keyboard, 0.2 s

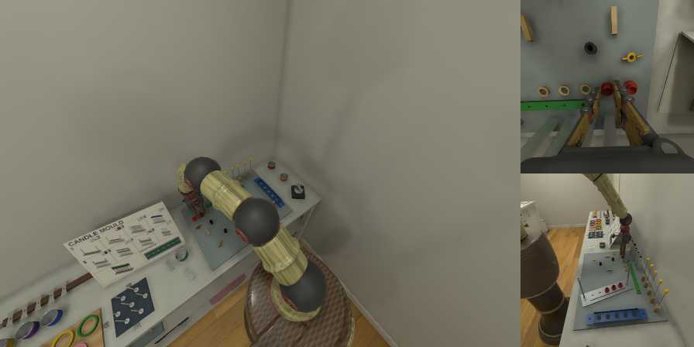R -373 1003 529, 1 100 0, -81 1 -59, 25. Base. Camera 1054, 0 76 65, 100 -1 0

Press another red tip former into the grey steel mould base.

> f1 x14
